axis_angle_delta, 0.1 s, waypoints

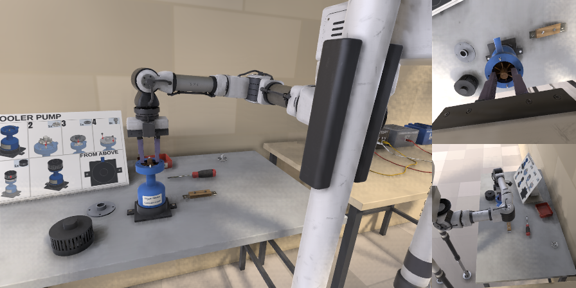R 587 345 180, 1 0 -100, -5 -100 0, 32. Base. Camera -93 407 441, 88 -36 -31, -36 -93 4

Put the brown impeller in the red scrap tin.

position: 0.0 0.0 -0.1; rotation: -0.39 0.53 -0.76 0.3
base: -0.1 0.0 0.0
